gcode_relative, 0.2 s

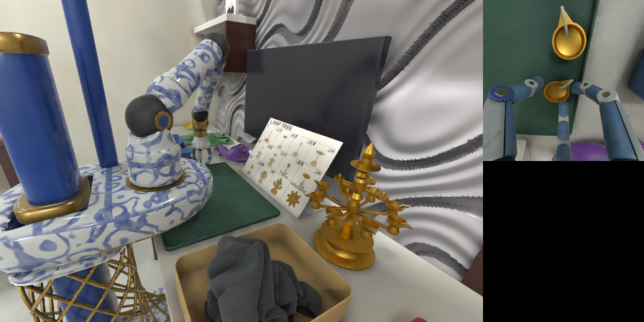R 308 363 815, -1 0 -100, 43 90 0, 43, tips 0 -43 147, 20 11 147, -20 12 146. Base. Camera -2 -592 1255, 45 80 -39, 88 -48 4

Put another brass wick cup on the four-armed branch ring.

G91 G1 X0.0 Y0.0 Z0.0 A0.0 B0.0 C0.0 S39.1
M100 (thumb) 0.0 5.6 0.2
M100 (index) -3.9 -2.0 0.0
M100 (middle) 4.3 -2.6 0.0
